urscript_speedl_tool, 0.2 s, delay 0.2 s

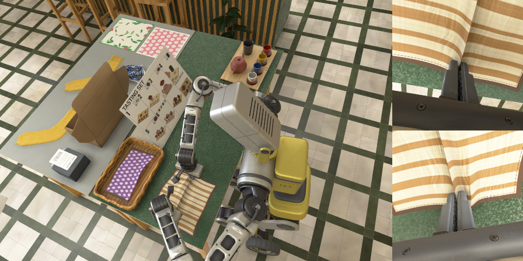R -129 1162 467, 0 100 0, -90 0 44, 3. L -217 1164 282, 0 100 0, 90 0 -43, 2. Base. Camera 1186, -8 85 52, 100 10 0

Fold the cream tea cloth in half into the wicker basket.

speedl(in_tool([-0.002, -0.001, -0.083, 0.00, 0.00, 0.00]), a=5) # right
rq_move(255) # right
speedl(in_tool([0.004, 0.000, -0.083, 0.00, 0.00, 0.00]), a=5) # left
rq_move(255) # left
set_base([0.000, 0.000, 0.00])
